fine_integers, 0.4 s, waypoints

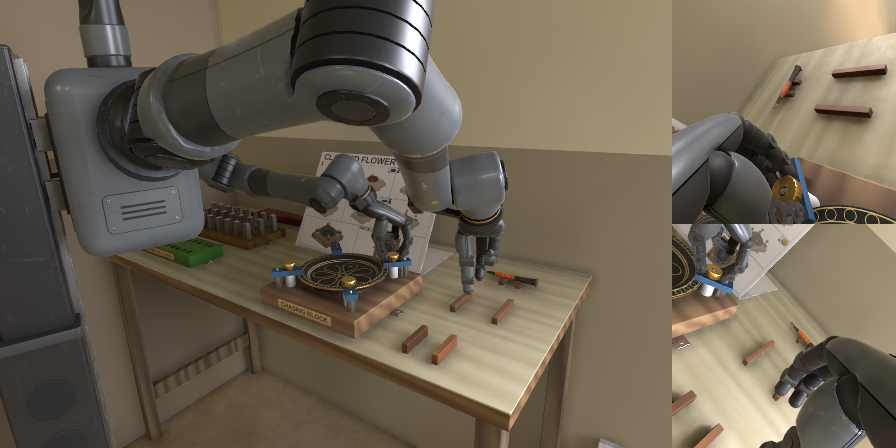R 527 -284 143, 0 -1 -100, 82 57 0, 44, tips 16 16 123, 26 77 124, 6 77 125, -13 40 66. L 564 -16 96, 0 0 -100, -97 26 0, 20, tips 17 -30 123, 25 -67 124, 6 -66 124, -13 -40 62. Base. Camera -27 -775 469, 48 82 -29, 85 -52 -4
52733,-28374,14330,14552,27780,-116,4420,1640,1629,12342,2632,7730,12426,560,7668,12464,-1311,4020,6639,56435,-1649,9648,-19053,24916,-7,1986,1721,-3007,12270,2530,-6661,12449,560,-6626,12413,-1319,-4002,6195,0,0,0

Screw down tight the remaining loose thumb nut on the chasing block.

52738,-28359,14338,14550,27779,-117,4424,1575,1553,12353,2621,7711,12424,560,7656,12426,-1339,4096,6568,56443,-1512,9544,-17888,25874,125,517,2209,-6659,10489,2332,-4295,11587,560,-4580,11524,-1322,-4103,5717,-5,0,-6
